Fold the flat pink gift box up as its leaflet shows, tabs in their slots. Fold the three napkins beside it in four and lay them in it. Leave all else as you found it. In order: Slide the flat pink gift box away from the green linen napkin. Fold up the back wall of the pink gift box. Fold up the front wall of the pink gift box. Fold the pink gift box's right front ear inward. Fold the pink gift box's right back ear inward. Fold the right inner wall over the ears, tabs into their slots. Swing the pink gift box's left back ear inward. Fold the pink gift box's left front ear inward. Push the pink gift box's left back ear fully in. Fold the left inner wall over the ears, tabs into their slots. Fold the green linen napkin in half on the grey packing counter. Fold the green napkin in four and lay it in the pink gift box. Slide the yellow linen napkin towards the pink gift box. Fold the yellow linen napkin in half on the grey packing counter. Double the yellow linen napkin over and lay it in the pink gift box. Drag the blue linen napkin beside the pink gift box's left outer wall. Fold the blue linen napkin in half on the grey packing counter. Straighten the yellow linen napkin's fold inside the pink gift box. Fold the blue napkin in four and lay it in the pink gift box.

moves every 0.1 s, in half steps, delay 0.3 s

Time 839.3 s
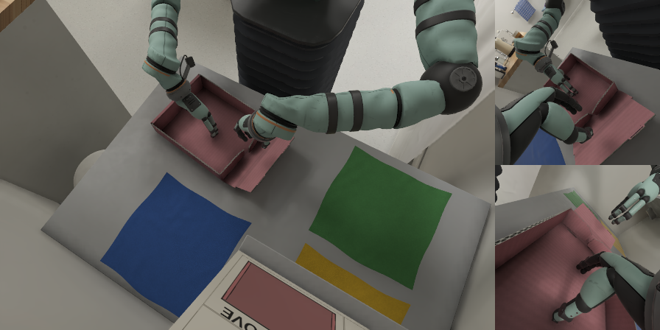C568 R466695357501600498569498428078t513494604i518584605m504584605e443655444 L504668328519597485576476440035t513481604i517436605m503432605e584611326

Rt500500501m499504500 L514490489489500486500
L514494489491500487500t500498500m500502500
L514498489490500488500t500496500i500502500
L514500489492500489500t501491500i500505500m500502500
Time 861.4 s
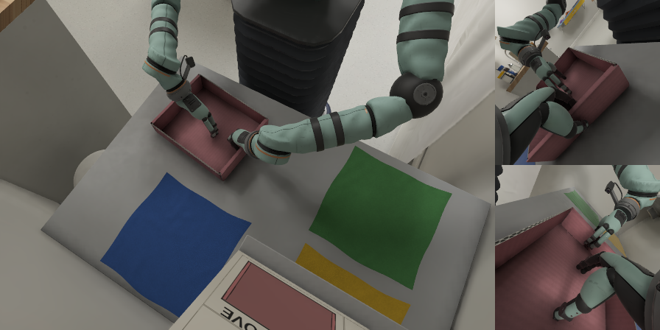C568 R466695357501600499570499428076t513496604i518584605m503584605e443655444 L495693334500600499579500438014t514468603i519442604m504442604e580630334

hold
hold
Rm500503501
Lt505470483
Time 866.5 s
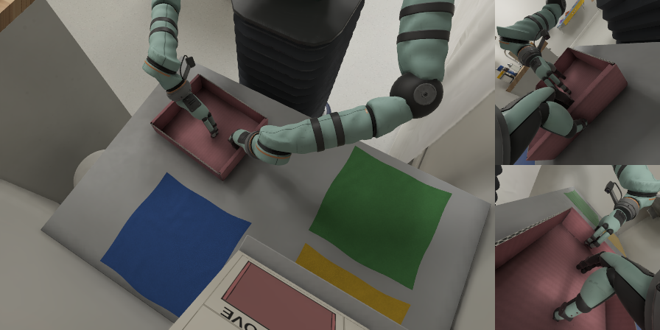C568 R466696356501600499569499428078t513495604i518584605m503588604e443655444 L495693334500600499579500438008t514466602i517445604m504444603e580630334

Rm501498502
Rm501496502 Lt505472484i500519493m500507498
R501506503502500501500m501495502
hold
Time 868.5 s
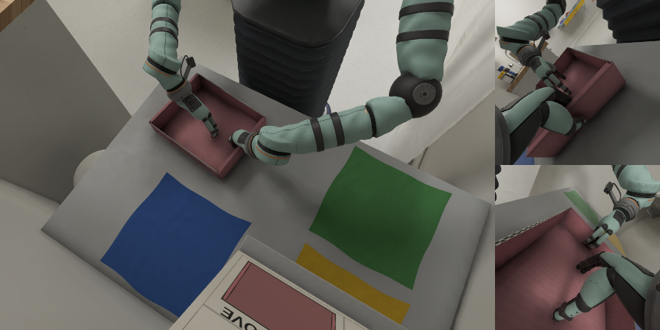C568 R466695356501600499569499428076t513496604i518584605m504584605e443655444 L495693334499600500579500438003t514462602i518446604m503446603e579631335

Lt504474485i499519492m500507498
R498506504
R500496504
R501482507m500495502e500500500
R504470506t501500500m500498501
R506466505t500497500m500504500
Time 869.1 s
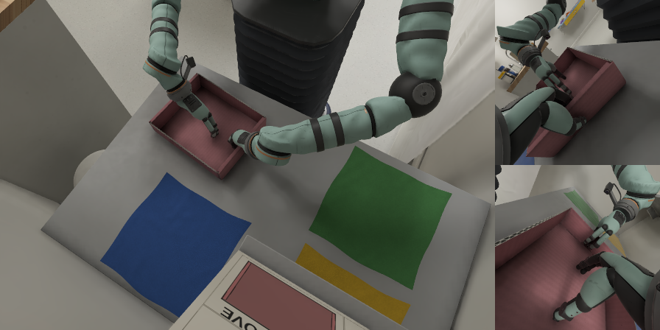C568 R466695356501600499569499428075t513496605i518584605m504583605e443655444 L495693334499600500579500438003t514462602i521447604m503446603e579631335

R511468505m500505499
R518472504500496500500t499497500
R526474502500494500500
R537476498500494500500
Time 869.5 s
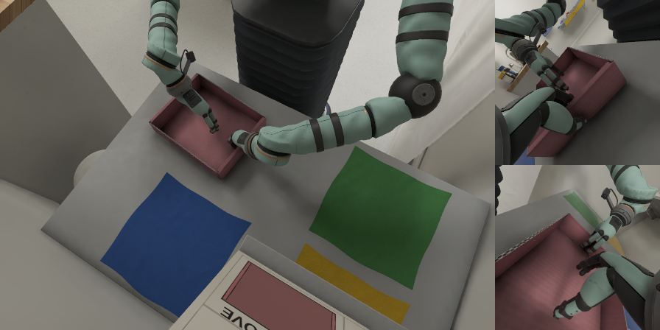C568 R467690358500600500569500428074t513496605i518584605m504581606e442655444 L495693334499600500579500438003t515462602i521447604m503446603e579631335

R547478494m500501500
R553480492501496498500
R553482492500494500500
R552482494500494500500e522504477
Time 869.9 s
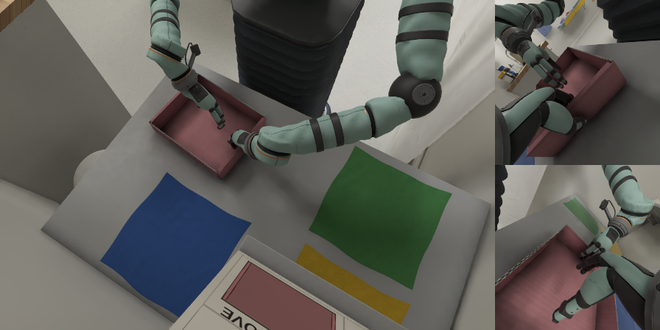C568 R474685357500600500572500430077t513494605i518584605m504584606e443654441 L495693334499600500579500438003t515462602i521447604m503446603e579631335

R548484497
R546486498500496500500
R542486501
R535490502
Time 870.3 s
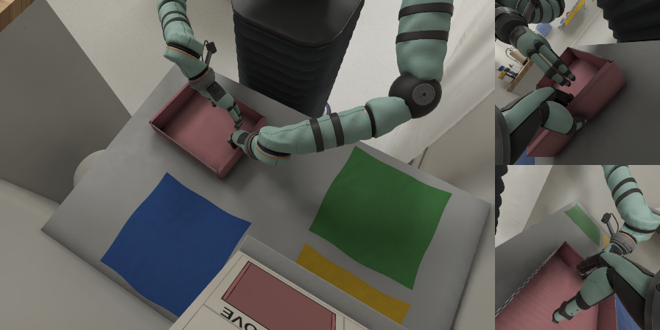C568 R486681356500600500574500433078t512494605i518584605m504584606e447655436 L495693334499600500579500438003t515462602i521447604m503446603e579631335

R521502502
R508512502
R502514501
R500510500
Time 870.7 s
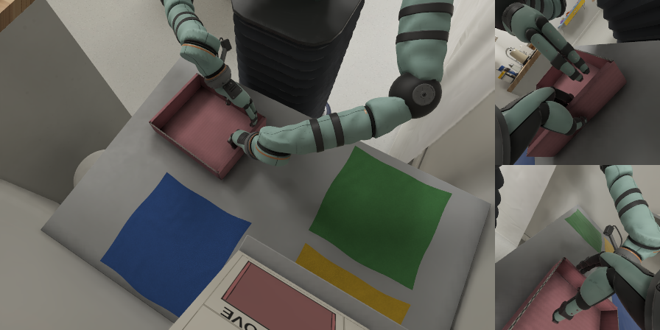C568 R494679355499600500575500434078t512494605i518584605m504584606e450655434 L495693334499600500579500438003t515462602i521447604m503446603e579631335

R499506502
R499506502
R497506501 Lt503475485i496519491
R497508501
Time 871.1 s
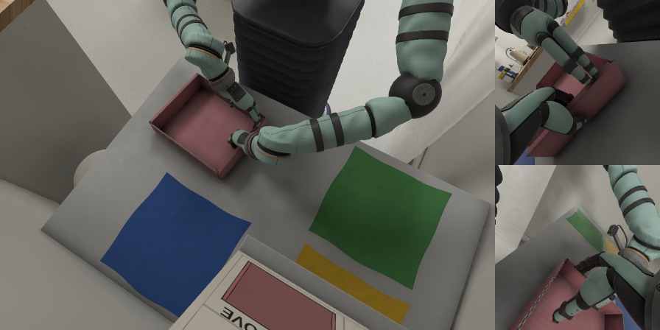C568 R495682355500600500575500434078t512494605i518584605m504584605e451656435 L495693334499600500579500438003t515462602i521447604m503446603e579631335

Rm499500500
hold
hold
L500506504t501486494i496510497m500504499
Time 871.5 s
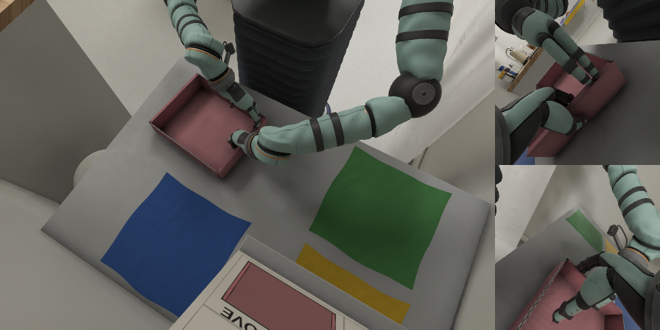C568 R495682355501600499575499434078t512494605i518584605m504585605e451656435 L495693334499600500579500438003t515462602i522447604m503446603e579631335

L500502504t500501500i500501500m500501500
Rm499500501 L500502504i501499500m500499500
Rm499499502 Lt500501500i501499500m500498500
Lt500501500i501498500m500497500
L499498502t501501500i501497500m500497500
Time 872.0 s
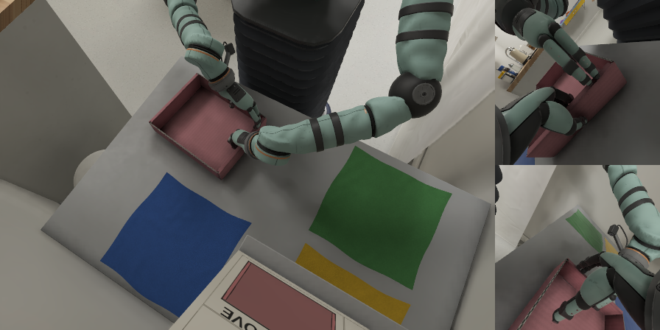C568 R495682355501600499575499434078t512494605i518584605m504585604e451656435 L495693334500600500579500438006t514464603i521446605m503446604e579631335

L499496502t500515501i500490501m500491501
L499494502t499513501i498496501m500497501
R498500504 L499480502t499515501i497492501m500492501
R498494504 L499462502t499506500i497497500m500496500
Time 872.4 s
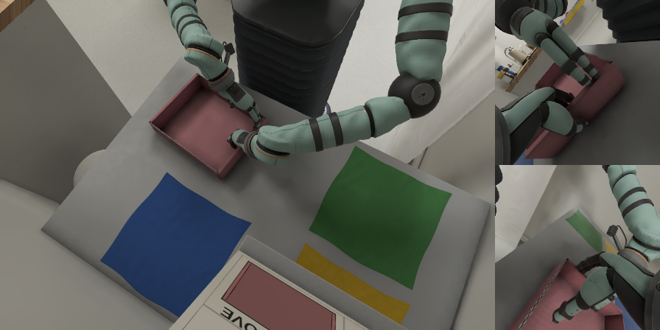C568 R495682355501600499575499434078t512494605i518584605m504585605e451656435 L495694335500600500579500438011t514467603i522443605m503442604e579631335

R498490504m499498501 L501452503t499509500i498492499m500491500
R499484506 L501448503t499504500i498496499m500496500
R499480506m500500499 L508446497t500508500i499492500m500492500
R501480507500502500500m501501499e503500499 L514446494t500504500i499496500m500496500
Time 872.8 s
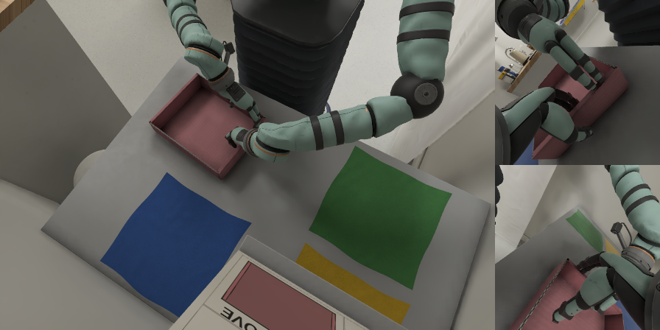C568 R495682355500600500575500434078t512494605i518584605m503584606e451656435 L494688335500600500579500438034t513482604i519435606m503435605e581627333

R500478509500508500500 L518460491500492500500t500508500i500493500m500493500
R499476511500514500500 L521478488500482500500t500504500i500497500m500498500
R498478513500518500500 L524488487503476499500t500505500m500498500
R501482512500518500500t500502500i500499500m500498500 L526490488503474499500
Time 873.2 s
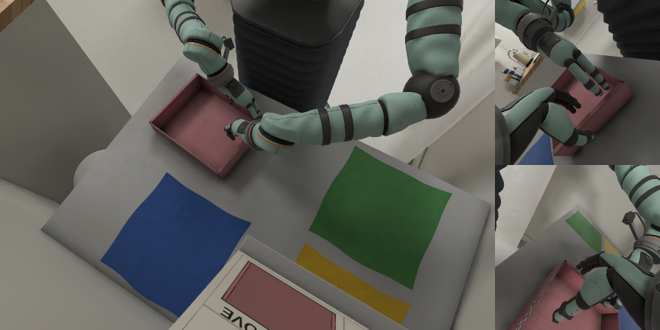C568 R495678356500600500574500433078t512494605i518584605m503584606e450656435 L497677333500600499579500439049t513489604i518428605m503427605e585621330

R501486507500520500500t500505501i500496501 L529490487500474500500i500502500m500502500
R501490503500524500500t500501500i500498500 L529490487500472500500t500502500i500501500m500501500
R501492498500526500500t500505501i500497501m500498500 L531492486500470500500
R502494496500526500500t500514501i500491501m500495500 L534492485500470500500
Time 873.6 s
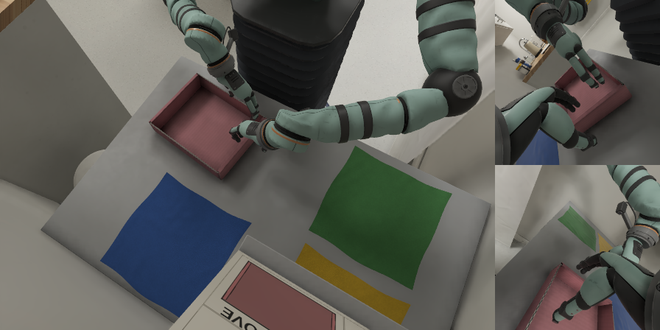C568 R494674358500600500565500424076t513495605i518584605m504584605e451657437 L502675330500600500589500454056t513494604i518425605m503425605e593619330

R503494495500526500500t500502500i500498500m500497500e510504498 L534492485500470500500
R503494495500526500500t500505500i500497500m500498500e496498494 L536494486500470500500t500501500i500499500m500499500
R501496494500526500500t500494499i500504499m500498500 L536494486500468500500
R502496492500528500500t500498499i500499499m500496500e504498493 L536496486500468500500t500502500
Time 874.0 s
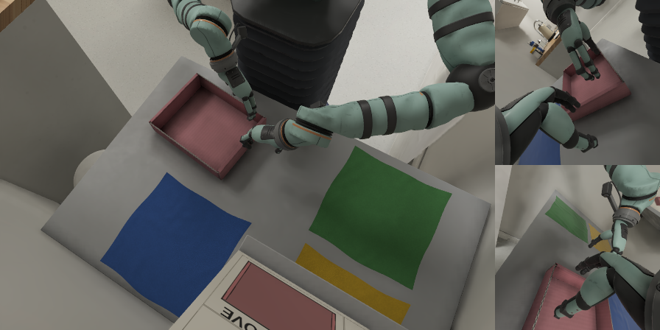C568 R495673358500600500548500412062t513504606i518577607m504580605e454658437 L509673326500600500597500476057t513495604i518426605m503426605e603617331

R504496493500528500500t500499499m500497500e495494488 L534496485498468499500i500499500
R503496495499528502500e491492487 L534496485498468499500t500501500
R503498495499528502500t500505500i500497500m500497500e492492485 L534498485500468500500
R504498493500526500500t501514500i500491500m500494499e495492482 L531498486500468500500
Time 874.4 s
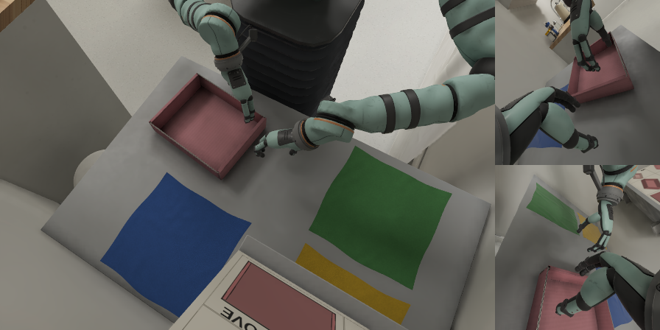C568 R495672355500600500529500404063t512501605i518577606m504577605e454657435 L517673323500600500600500500058t513496604i518425605m503425605e612614334

R504498493500526500500t500500499i501500500m499500500e498492481 L529498487500470500500
R504498493498528499500t500496500i500503500m500502500e501492480 L529498485500470500500
R504496493498526499500e502490479 L530496488500468500500
R505496494500526500500e506492478 L528496489498470499500
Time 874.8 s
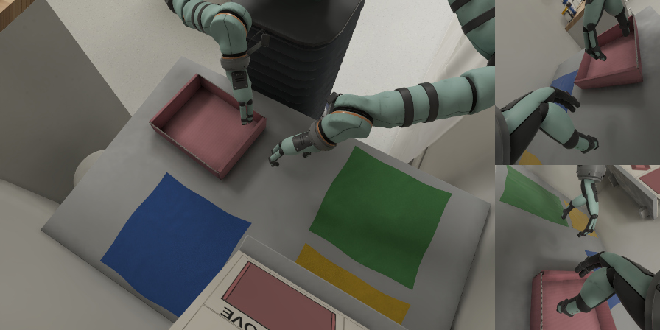C568 R496672353500600500508500400049t513510605i518571605m504572605e453655431 L525673319500600500597500525059t513497604i518425605m503425605e618613337

R504496493500526500500t500499500e518498482 L528496489498472499500
R505498494500524500500 L528498489500472500500
R505498494500522500500 L525498490500472500500
R505498494500522500500 L523496489498472499500
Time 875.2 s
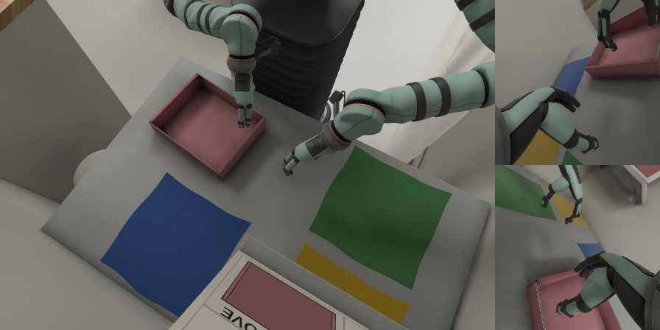C568 R497672351500600500487500401060t513503605i518576605m504575605e455654427 L531673316500600500588500547059t513497604i518425605m503425605e623613341

R504496493499522502500 L522498491498474499500
R504496493499522502500 L521496493500476500500
R505498494500520500500 L521496494500478500500
R505498494500518500500 L519498494500480500500
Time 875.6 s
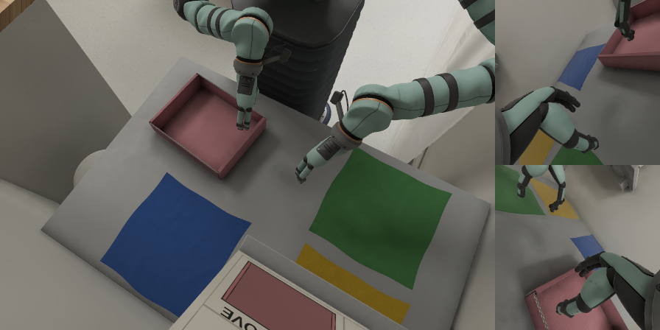C568 R498672349500600500470500405060t513503605i518576605m504575605e463656426 L537673313500600500576501565059t513497604i518425605m503425605e626613343

R505498494500516500500e517496488 L517498493500480500500
R504496495500516500500e509492487 L516496495498480499500
R504496495498516499500 L513496495499482497500
R504498497498512499500e510494489 L511498496500486500500
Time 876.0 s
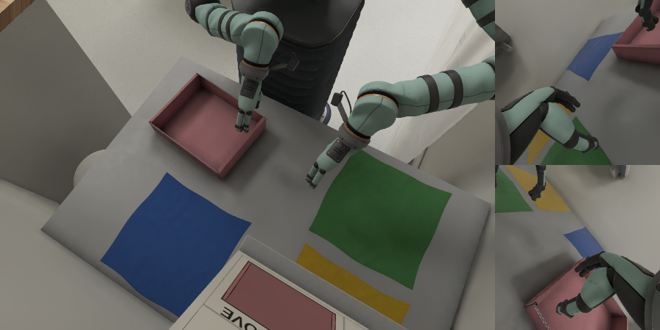C568 R500672347500600500456500410060t513503605i518576605m504575605e469656424 L542673311499600500564500577059t513497604i518425605m503425605e628613345

R500498500499506502500 L507498499500492500500
R500496500499502502500
hold
hold
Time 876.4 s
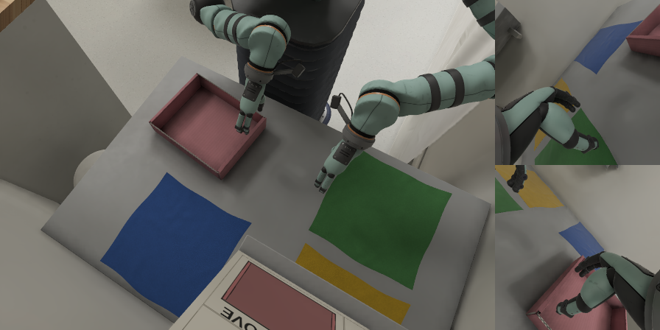C568 R500672346500600500447500415060t513503605i518576605m504575605e471655422 L545673309500600500554500584059t513497604i518425605m503425605e629614346

hold
hold
R498496504 L498496504
hold
L498496504
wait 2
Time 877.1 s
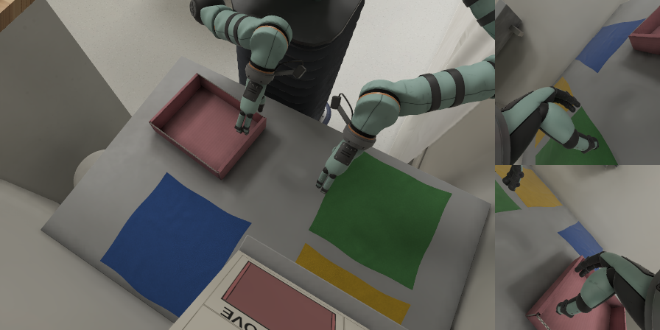C568 R500672346500600500446500416060t513503605i518576605m504575605e471655422 L545673309500600500554500584059t513497604i518425605m503425605e629614346

hold
L498496504e502528514
Le499566533
Le492586547
Le484592555
Le472592557
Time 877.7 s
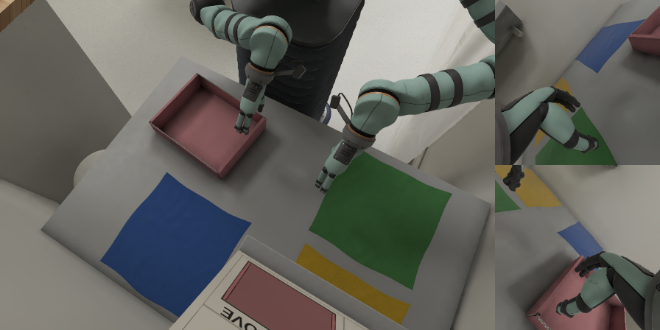C568 R500672346500600500446500416060t513503605i518576605m504575605e472655422 L544672309500600500554500584059t513497604i518425605m503425605e629621349

Le459594560
L499496502e447590563
Le432584565
Le420576563
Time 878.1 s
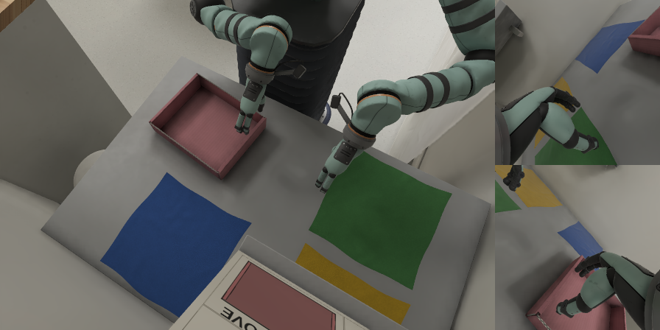C568 R500672346500600500446500416060t513503605i518576605m504575605e471655422 L545672309500600500554500584059t513497604i518425605m503425605e623641361

Le410568561
Le400556558
Le422534540
L496496503
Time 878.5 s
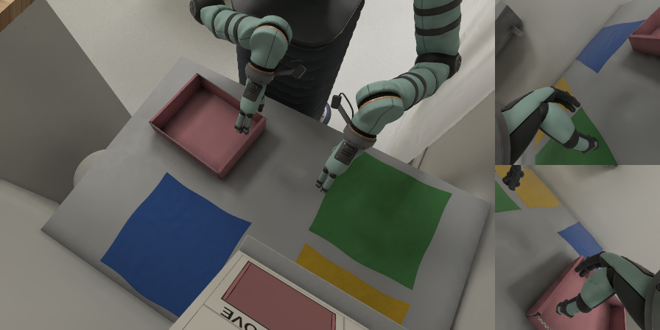C568 R500672346500600500446500416060t513503605i518576605m504575605e472655422 L545672309499600501554500584059t513497604i518425605m503425605e606658375

L499496502
hold
hold
B500501500
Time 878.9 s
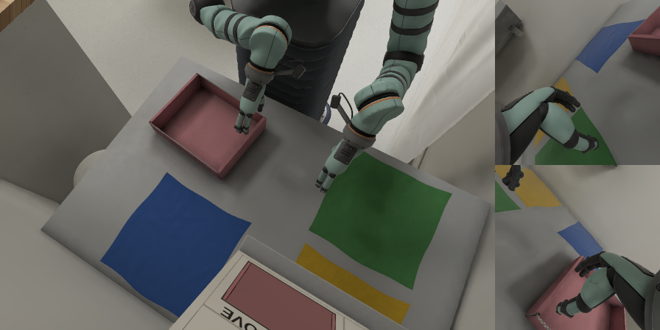C568 R500672346500600500446500416060t513503605i518576605m504575605e472655422 L545673310500600500554500584059t513497604i518425605m503425605e596662381

B502510503
B504523507
B505532510
B505532510
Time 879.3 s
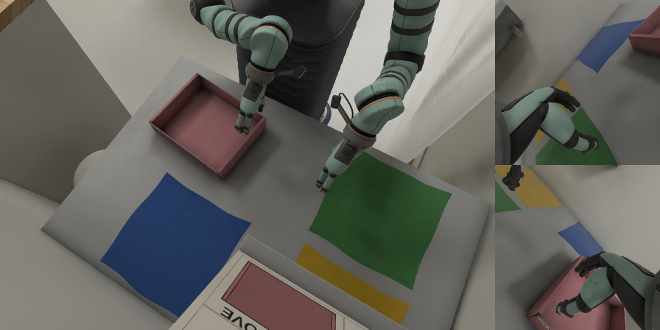C568 R501672345500600499447500415060t513503605i518576605m504575605e473655421 L546672309500600500554500584059t513497604i518425605m503425605e598662380

B503521507
R495496506
B500501500
hold
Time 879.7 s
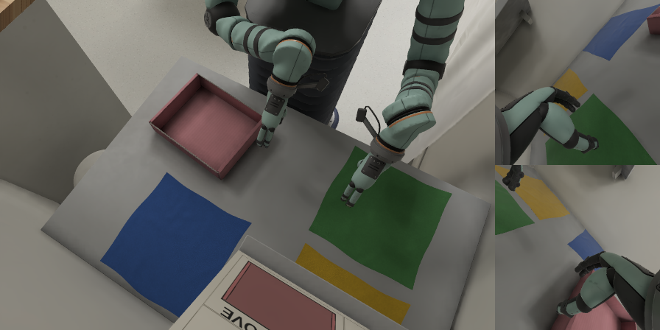C568 R516672334499600501449500414060t513503605i518576605m504575605e483655411 L561674299499600501551500586059t513497604i518425605m503425605e609662374

B500501501
B501504502
B501506502
B501506501
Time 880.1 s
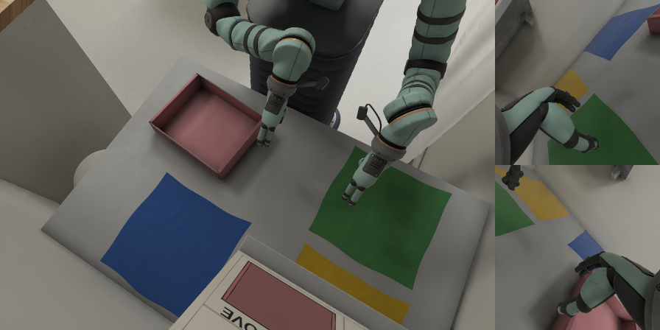C568 R513672337500600499449500414060t513503605i518576605m504575605e483655411 L558672302501600499551500586059t513497604i518425605m503425605e609662374

B501506501
B501506502
B501507503
B501508503
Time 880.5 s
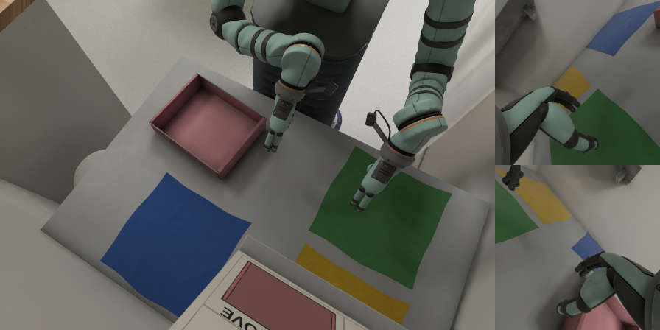C568 R517672333499600500450500414060t513503605i518576605m504575605e485655409 L563673299500600500551500586059t513497604i518425605m503425605e612662372

B501509503
B502509503
B502509503
B502510503
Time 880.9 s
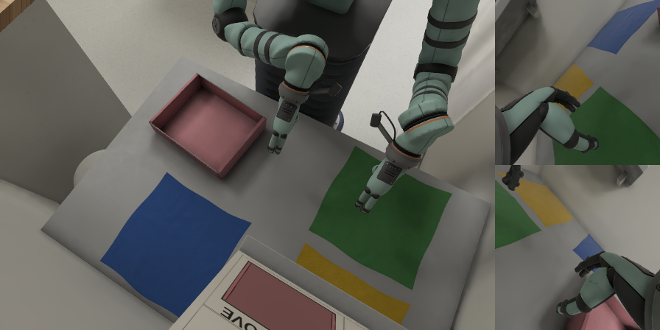C568 R520672331500600500450500413060t513503605i518576605m504575605e488655406 L566672297500600500550500586059t513497604i518425605m503425605e615662371

B501510503
B501510503
B502510503
B502511503
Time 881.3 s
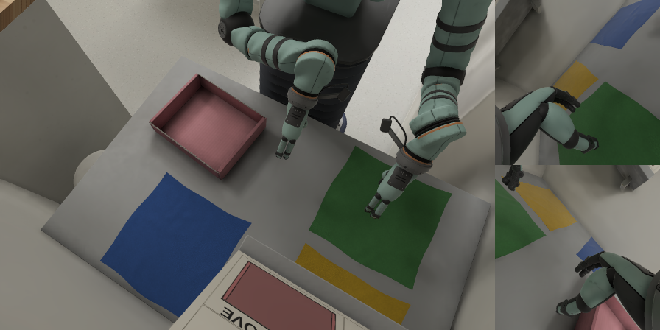C568 R525672328500600500451500413060t513503605i518576605m504575605e492655403 L571672295500600500549500587059t513497604i518425605m503425605e619662368

B502511503
B502510503
B501510503
B501510503
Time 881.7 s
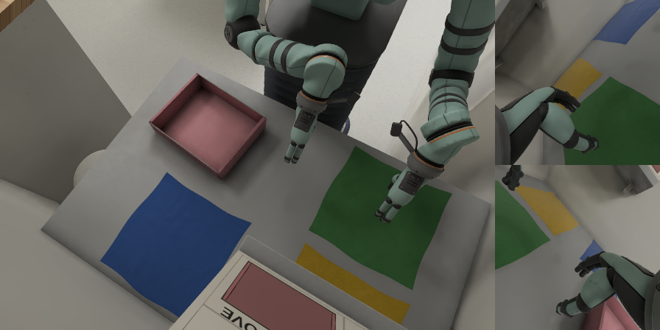C568 R530672325500600500452500412060t513503605i518576605m504575605e496655399 L576672292500600500549500587059t513497604i518425605m503425605e623662366

B502509503
B502509503
B501509503
B501508503
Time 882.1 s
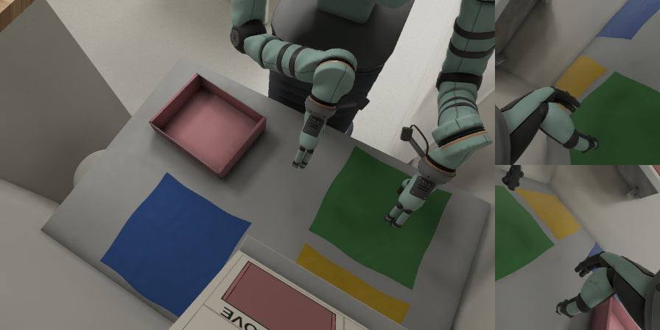C568 R534672322500600500453500412060t513503605i518576605m504575605e500655396 L581672290500600500548500588059t513497604i518425605m503425605e627662364

B501507502
B501506502
B501505502
B501505502
